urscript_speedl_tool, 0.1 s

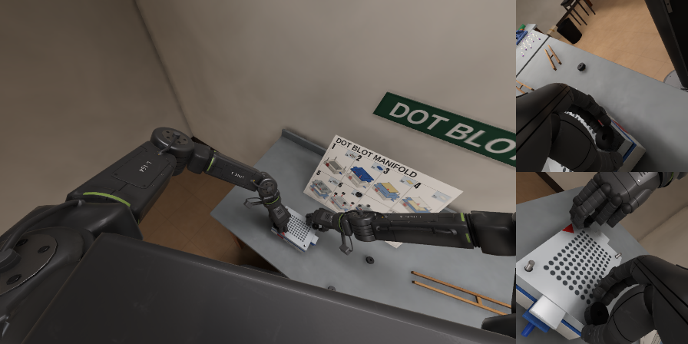R 219 672 194, 0 100 1, -80 0 59, 31, tips 11 17 105, 20 61 106, 5 60 105, -8 33 53, -18 33 47. L 70 672 199, -2 100 1, -63 -2 78, 30, tips 12 -17 105, 20 -61 105, 5 -60 105, -8 -34 51, -18 -33 46. Base. Camera 749, 0 83 55, 100 0 0

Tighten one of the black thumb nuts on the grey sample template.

speedl(in_tool([0.000, 0.000, 0.000, 0.01, 0.02, -1.20]), a=5) # right
rq_move(235) # right
set_thumb([0.000, 0.000, 0.000]) # right
set_index([0.000, 0.013, 0.001]) # right
set_middle([0.000, 0.000, 0.000]) # right
set_ring([0.000, 0.000, 0.000]) # right
set_little([0.000, 0.000, 0.000]) # right
speedl(in_tool([0.005, 0.005, 0.001, 0.03, 0.02, -1.19]), a=5) # left
rq_move(197) # left
set_thumb([0.000, 0.000, 0.000]) # left
set_index([0.000, 0.000, 0.000]) # left
set_middle([0.000, 0.000, 0.000]) # left
set_ring([0.000, 0.000, 0.000]) # left
set_little([0.000, 0.000, 0.000]) # left
set_base([0.000, 0.000, 0.00])
